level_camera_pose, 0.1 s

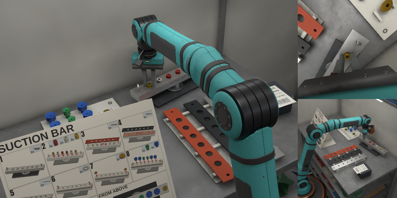R -33 765 1159, 0 100 0, -99 0 12, 19. Base. Camera 849, -3 59 81, 100 4 0
R492691540500600500401500512019 B500500500

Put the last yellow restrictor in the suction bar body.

R492691540500600500401500512031
